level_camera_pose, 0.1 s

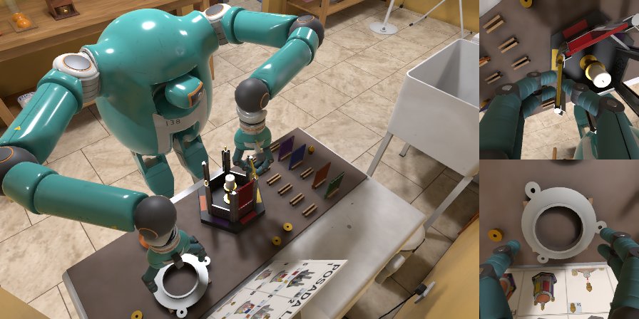R -143 690 287, 0 100 1, 76 -1 64, 104, tips 0 -61 145, 12 60 147, -12 60 147. L 38 621 537, 5 100 0, -98 5 -17, 6, tips 0 12 145, 12 -11 146, -12 -11 146. Base. Camera 777, 0 74 67, 100 0 0
R464673322500600501576499564104t500500500i500500500m500500500 L510655384505600500402505483006t500500500i500500500m500500500 B500500500

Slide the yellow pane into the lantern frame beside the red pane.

Rt500500501m500500501 L510651384505600500401505484019t500507501i500494501m500494501
